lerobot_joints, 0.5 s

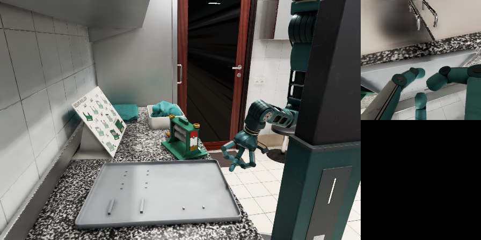R joints -113 -13 123 -21 -110 -32, -1 286 902, -22 52 -83, -75 45 48, 10, tips 0 0 152, 17 10 113, -17 10 112. Torso joints 777. Base. Camera -686 632 1358, 92 -19 -33, -20 -98 1
{"j1.pos": -112.9, "j2.pos": -13.2, "j3.pos": 122.9, "j4.pos": -20.8, "j5.pos": -109.8, "j6.pos": -31.9, "grip.pos": 7, "thumb_x.pos": 0.0, "thumb_y.pos": 0.3, "thumb_z.pos": 152.4, "index_x.pos": 16.8, "index_y.pos": 9.7, "index_z.pos": 112.8, "middle_x.pos": -17.2, "middle_y.pos": 9.9, "middle_z.pos": 112.4, "t1.pos": 776.8, "forward.pos": 0.0, "left.pos": 0.0, "turn_left.pos": 0.0}

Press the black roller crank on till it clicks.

{"j1.pos": -112.9, "j2.pos": -13.6, "j3.pos": 121.7, "j4.pos": -20.2, "j5.pos": -108.8, "j6.pos": -30.9, "grip.pos": 7, "thumb_x.pos": 0.0, "thumb_y.pos": 0.0, "thumb_z.pos": 153.0, "index_x.pos": 16.9, "index_y.pos": 9.6, "index_z.pos": 112.7, "middle_x.pos": -17.3, "middle_y.pos": 10.3, "middle_z.pos": 113.1, "t1.pos": 776.8, "forward.pos": 0.1, "left.pos": 0.0, "turn_left.pos": 0.0}
